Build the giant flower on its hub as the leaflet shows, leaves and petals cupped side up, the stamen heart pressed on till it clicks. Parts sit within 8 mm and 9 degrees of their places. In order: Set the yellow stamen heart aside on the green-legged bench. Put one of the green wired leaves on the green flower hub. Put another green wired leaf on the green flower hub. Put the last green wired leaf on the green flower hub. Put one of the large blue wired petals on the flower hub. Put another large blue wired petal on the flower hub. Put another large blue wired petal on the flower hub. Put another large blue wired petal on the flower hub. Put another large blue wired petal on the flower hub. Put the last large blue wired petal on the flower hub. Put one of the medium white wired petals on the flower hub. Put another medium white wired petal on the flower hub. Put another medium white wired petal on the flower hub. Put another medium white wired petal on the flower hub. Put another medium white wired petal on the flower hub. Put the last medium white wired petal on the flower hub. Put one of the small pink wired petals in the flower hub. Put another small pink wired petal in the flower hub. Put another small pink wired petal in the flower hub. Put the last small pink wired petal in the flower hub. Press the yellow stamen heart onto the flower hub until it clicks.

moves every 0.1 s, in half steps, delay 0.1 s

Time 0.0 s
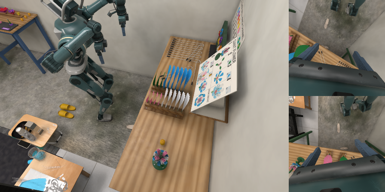C554 R432676462501600500493500600110e381641409 L461674532500600500491500600110e434638600

hold
R500494500 L500494500
R500482500e500482500 L500482500e500482500
R500466500e500466500 L500466500e500464500
R500454500e500456500 L500454500e500456500
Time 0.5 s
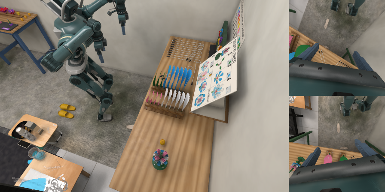C554 R432671462501600500493500600110e381637410 L461670532500600500492500600110e434634600

R500450500e499454502 L500450500e498456499
R500454500e499456502 L500454500e498458499
R500460500e500460500 L500460500e500460500
R500462500e500460500 L500462500e500460500
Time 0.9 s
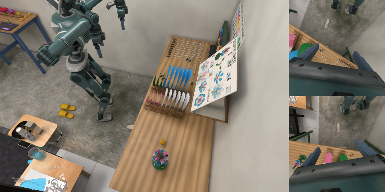C554 R432661462501600500493500600110e381627410 L461660532500600500491500600110e433624600

R500464500e500462500 L500464500e502462501
R500474500e501468496 L500474500e503466502
R500490500 L500490500
hold
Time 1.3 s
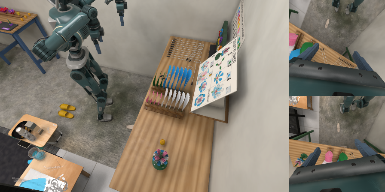C554 R432656462501600500493500600110e381620409 L461654532500600500491500600110e434617600

hold
hold
hold
hold
R501500498500502500500
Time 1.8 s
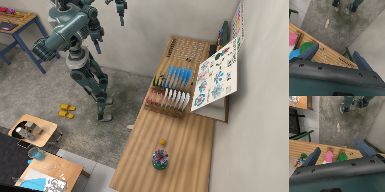C554 R432656462501600500493500600110e381620409 L461654532500600500491500600110e434618600

R502502497500506500500
R502504494501512498500
R503504492504518498500
R506506489503522500500
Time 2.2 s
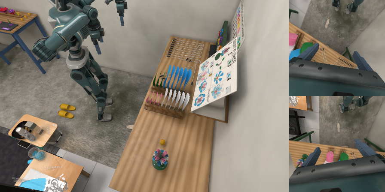C554 R432656461502600501500499600110e381622409 L461654532500600500491500600110e434618600

R508510486503528500500e491508495
R511512486504534498500e489512494
R511514486505538496500e489518491
R512518481505544496500e492524491
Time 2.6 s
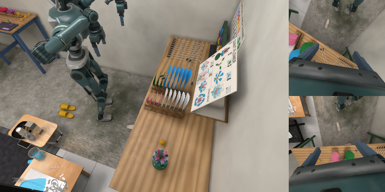C554 R434659458503600504523496597110e379625407 L461654532500600500491500600110e434618600

R512520481506548499500e493526490
R515522481507552500500e495526491
R516526482509554502500e496532489
R517528485510558500500e497536490
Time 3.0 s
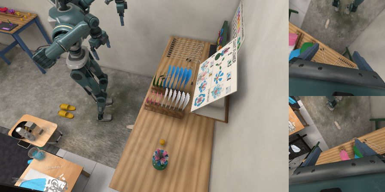C554 R437663454506600508557491581110e377632405 L461654532500600500491500600110e434618600

R518530486509560502500e497534490
R520534487509562505500e503534492
R522536491509564505500e509542492
R524538495511564506500e510540493
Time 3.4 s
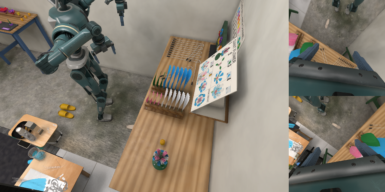C554 R441671451508599512588487545110e378640403 L461654532500600500491500600110e434618600

R523540500511564506500e514540495
R525542504510566507500e518540496
R525542510508566509500e524534498
R527542514508566509500e527532501
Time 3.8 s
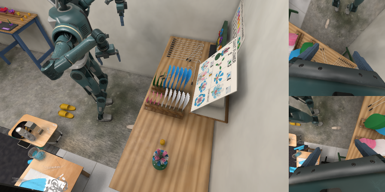C554 R447680451510598516600491497110e382649402 L461654532500600500491500600110e434618600

R529542518507564508500e529534502
R529540522505562509500e534528506 Le500500500
R529540525505562509500e536522505
R532538530504566508500e542520507
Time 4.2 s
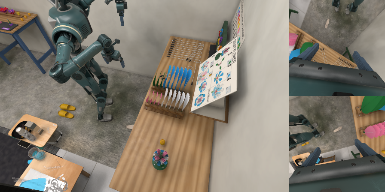C554 R453689454511598516587498452110e390655403 L461654532500600500491500600110e434618600

R530536530502562507500e541514509
R528532529501558506500e540510510
R525530530499556504500e541504512
R525528527497554500500e539498512
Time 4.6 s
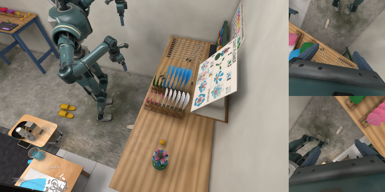C554 R460697461512598512556504417110e399657406 L461654532500600500491500600110e434618600

R526524525496554499500e540494513
R525520524497552498500e539490515
R524518521496550495500e535488514
R522516517496546495500e537486518
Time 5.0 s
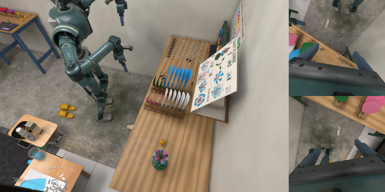C554 R465702466517598504518501402110e408655409 L461654532500600500492500600110e434618600

R520514513495544494500e533484516
R521512509495542491500e529480515 Le500500500
R520508507496540489500e525480514
R519504505497538488500e523478515 Le500496500
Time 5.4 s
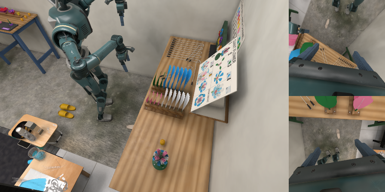C554 R470705469522597493485497401110e414651413 L461654532500600500491500600110e434617600

R517504501497534488500e519474515
R517504498496530489500e519480515
R517500498497528488500e516484512
R515500497497526488500e513480510
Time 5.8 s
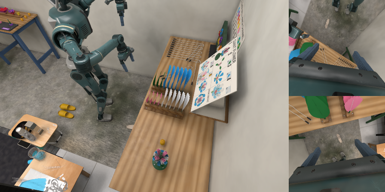C554 R474706469528595484460496408110e418647416 L461654532500600500491500600110e434617600

R511500496497520490500e511480511
R509498495497518490500e508484509
R509498495499514492500e505488506
R507498498499510494500e503490502
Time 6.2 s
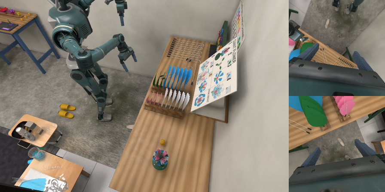C554 R477705468533592477446499416110e420643418 L461654532500600500491500600110e434618600

R504498498499508494500
R502500497
hold
hold
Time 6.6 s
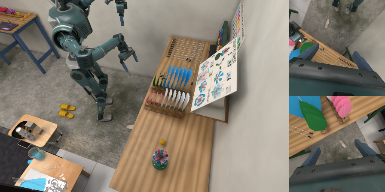C554 R478705468535591476442500418110e421643418 L461654532500600500491500600110e434617600

hold
B500499500
B499497500
R500500500 B498493500
B498488500
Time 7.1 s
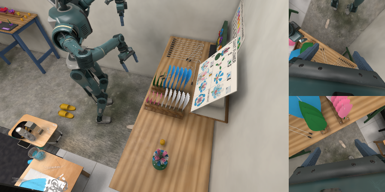C554 R478705466535591476442500418110e420643417 L461654531500600500491500600110e434617599

B497484500
B496481500
B495477500
B495474500
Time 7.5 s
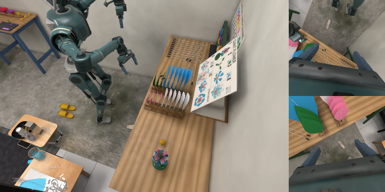C554 R477705458535591476442500418110e419643408 L460654522500600500491500600110e433617590

B494471500
B494469499
B493467499
B493465500
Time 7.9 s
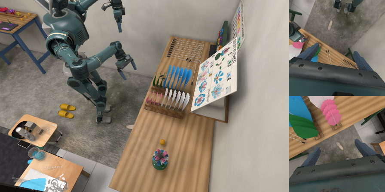C554 R475705444535591476442500418110e418643394 L458654508500600500492500600110e431617576

B493463500
B492463500
B492463500
B492463500
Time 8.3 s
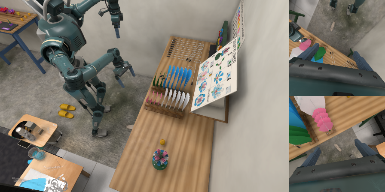C554 R473705427535591476442500418110e415643378 L456654491500600500492500600110e429617560

B493464499
B493464499
B493466500
B493468500
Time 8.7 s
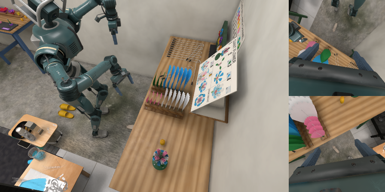C554 R471705411534591476442500419110e413643361 L454654475500600500492500600110e427617543

B494470500
B495472500
B495475500
B495479500
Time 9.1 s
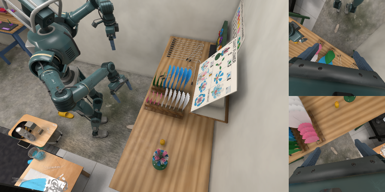C554 R469705398534591476442500419110e412643349 L452654462500600500492500600110e425617531

B496483500
B497487500
B498490500
B499494500
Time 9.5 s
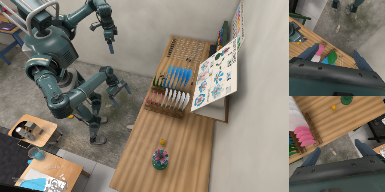C554 R468705392535591476442500419110e411643342 L451654456500600500492500600110e424617524

hold
B501497500
B503491500
B504484500
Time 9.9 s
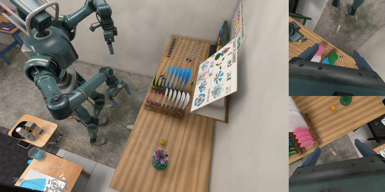C554 R468705390535591475442500419110e411643340 L452654455500600500492500600110e425617522

B504479500
B505475501
B507471501
B507468501
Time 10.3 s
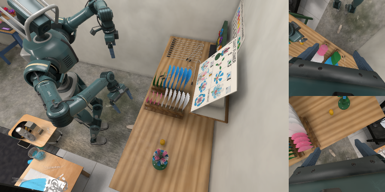C554 R472705379535591475442500418110e415643330 L455654444500600500492500600110e428617512

B507466500
B508465500
B508465501
B508466501
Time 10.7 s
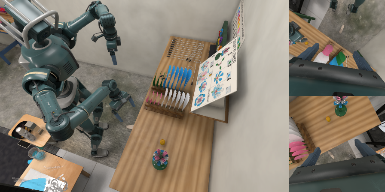C554 R477705364535591476442500418110e419643315 L460654429500600500491500600110e433617497

B507468501
B507471501
B506475501
B505479500
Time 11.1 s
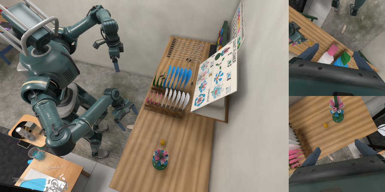C554 R481705352535591476443500418110e424643302 L464654416500600500491500600110e436617484

B503484500
B502489500
hold
hold
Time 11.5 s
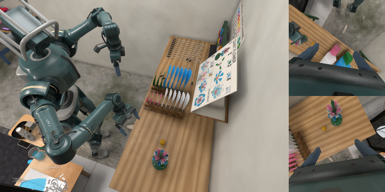C554 R482705346535591476443500418110e425643297 L465654411500600500491500600110e438617479

hold
hold
hold
hold
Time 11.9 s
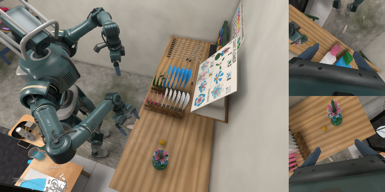C554 R482705347535591476443500418110e425643297 L465654411500600500491500600110e438617479

hold
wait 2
B502499500
B504497500
B506496501
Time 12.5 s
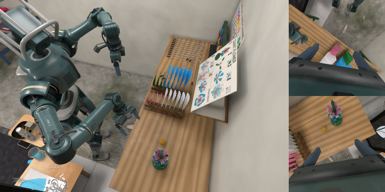C554 R483705347535591476443500418110e426643297 L466654411500600500491500600110e439617479

B507496501
B508495501
B508495501
B508495501
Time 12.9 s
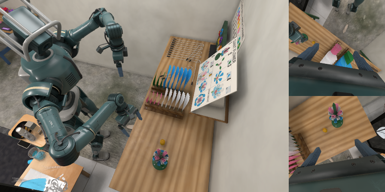C554 R487705345535591476443500418110e430643295 L470654409500600500491500600110e442617477

B507496500
B506496500
B504497500
B503498500
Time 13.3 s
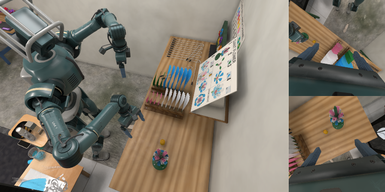C554 R490705344535591476443500418110e433643294 L472654408500600500491500600110e445617476

hold
hold
hold
hold
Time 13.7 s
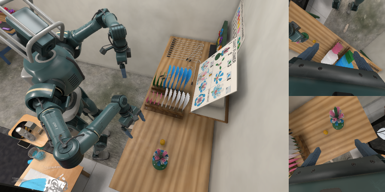C554 R490705343535591476443500418110e433643294 L473654408500600500491500600110e445617476

hold
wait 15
B501500500
B509498501
B521495503
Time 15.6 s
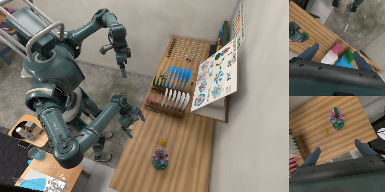C554 R491705343535590476443500418110e435643293 L473654408500600500491500600110e447617476

B529494505
B525495504
hold
hold
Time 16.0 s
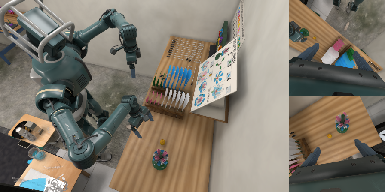C554 R503706343534591476444500417110e446643293 L485655408499600500490500599110e456617475

hold
hold
hold
hold
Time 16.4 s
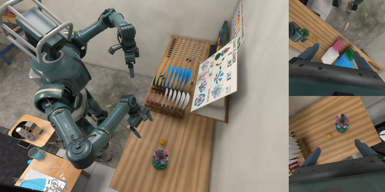C554 R502705343535591476444500417110e445643293 L484654407499600500490500599110e455617475

hold
hold
hold
hold
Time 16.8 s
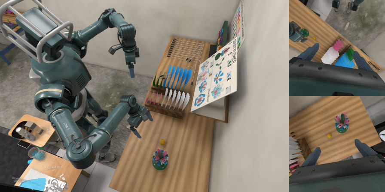C554 R501705343535591476444500417110e445643293 L483654407500600500490500599110e455617475

B501499500
B506495500
B516488501
B527480502
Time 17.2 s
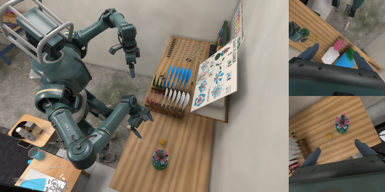C554 R504705342535590476444500417110e449643291 L486654406500600500490500599110e458617473

B535473503
B538470503
B538471502
B534474502
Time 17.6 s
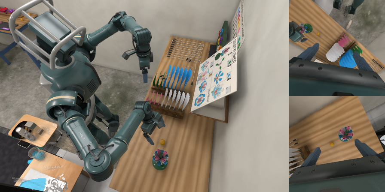C554 R523705331535591477444500417110e467643281 L504654395500600500489500599110e475617463

B528479502
B519486502
B508494501
hold
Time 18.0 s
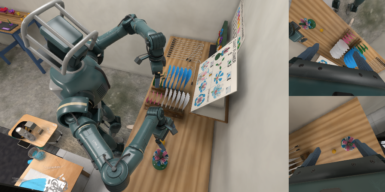C554 R533706326535591477445500417110e477643275 L514655390499600500488500599110e484617458

hold
hold
hold
hold
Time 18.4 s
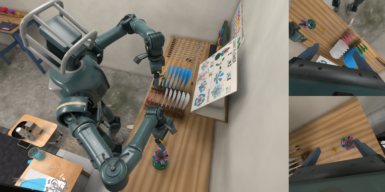C554 R532705327535591477445500417110e476643276 L513654391500600500488500599110e484617458

hold
hold
hold
R500506503 L503508510502496501500
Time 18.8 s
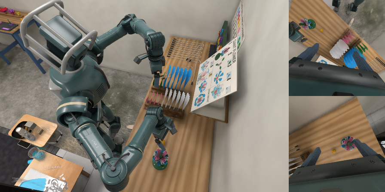C554 R532705327535591477445500417110e477643275 L513654391500600500488500599110e484617458

R498512509 L507518523503490502500
R498524516 L513532545505480504500
R497536523500500503460 L517546566506472505460
R496550532500502503460 L521562587510464507460
